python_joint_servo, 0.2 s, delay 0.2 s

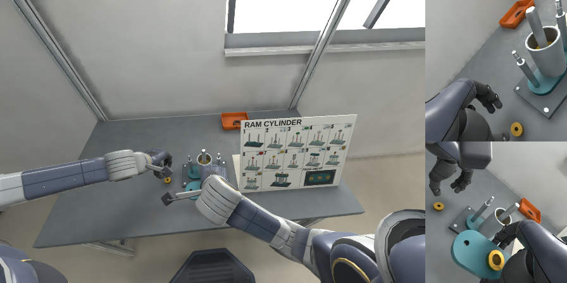R joints 0 20 -59 126 -17 -115 50, 335 -11 140, 1 0 -100, 100 1 1, 53, tips 16 12 125, 24 80 126, 6 80 125, -10 43 56, -22 41 51. L joints 56 84 -113 117 39 -50 64, 444 152 95, 0 0 -100, -95 31 0, 36, tips 15 -22 124, 24 -72 125, 6 -72 124, -10 -41 65, -21 -39 59. Torso joints 592. Base. Head -5 50. Camera 110 -6 648, 64 -6 -77, -9 -100 0
right.servo_j([-0.005, 0.346, -1.033, 2.195, -0.292, -2.013, 0.878])
right.gripper.move(0.053)
right.move_thumb(0.016, 0.012, 0.125)
right.move_index(0.024, 0.080, 0.126)
right.move_middle(0.006, 0.080, 0.125)
right.move_ring(-0.010, 0.043, 0.056)
right.move_little(-0.022, 0.041, 0.051)
left.servo_j([0.975, 1.469, -1.977, 2.036, 0.683, -0.881, 1.118])
left.gripper.move(0.036)
left.move_thumb(0.015, -0.022, 0.124)
left.move_index(0.024, -0.072, 0.125)
left.move_middle(0.006, -0.072, 0.124)
left.move_ring(-0.010, -0.041, 0.065)
left.move_little(-0.021, -0.039, 0.059)
torso.move(0.592)
base.move(0.000, 0.000, 0.000)
head.move(-0.086, 0.872)

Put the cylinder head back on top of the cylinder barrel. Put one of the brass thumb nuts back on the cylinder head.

right.servo_j([-0.630, 0.281, -0.305, 2.213, -0.486, -2.018, 0.618])
right.gripper.move(0.038)
right.move_thumb(0.017, 0.043, 0.118)
right.move_index(0.022, 0.065, 0.123)
right.move_middle(0.005, 0.065, 0.122)
right.move_little(-0.021, 0.041, 0.051)
left.servo_j([0.979, 1.433, -2.020, 2.013, 0.620, -0.848, 1.126])
left.gripper.move(0.043)
left.move_thumb(0.015, -0.018, 0.125)
left.move_index(0.024, -0.076, 0.126)
left.move_middle(0.006, -0.076, 0.125)
left.move_ring(-0.010, -0.040, 0.066)
left.move_little(-0.021, -0.039, 0.060)
